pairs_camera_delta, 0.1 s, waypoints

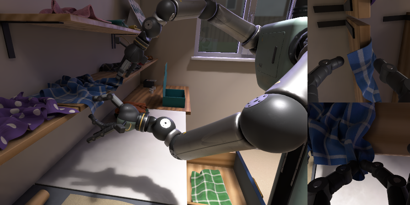R -145 -112 761, -59 76 28, 3 -32 95, 0, tips 0 -8 144, 23 77 145, 0 9 147, -23 87 141. L -192 20 593, -96 -27 7, 25 -94 -21, 44, tips 0 32 145, 23 -103 129, 0 -30 146, -23 -103 129. Base. Camera 1268, 2 -95 -32

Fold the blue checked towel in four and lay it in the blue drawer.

R: position x=+0 y=+0 z=+0 thumb thumb_x=+0 thumb_y=+14 thumb_z=-7 index index_x=+0 index_y=+0 index_z=+0 middle middle_x=+0 middle_y=-24 middle_z=-13 ring ring_x=+0 ring_y=+2 ring_z=-2 | L: position x=+0 y=-12 z=-4 rotation rx=-0.2 ry=+0.2 rz=-0.4 grip=+1 thumb thumb_x=+0 thumb_y=+0 thumb_z=+0 index index_x=+0 index_y=+2 index_z=+1 middle middle_x=+0 middle_y=+0 middle_z=+0 ring ring_x=+0 ring_y=+1 ring_z=+1 | base forward=+0 left=+0 turn_left=+0.0
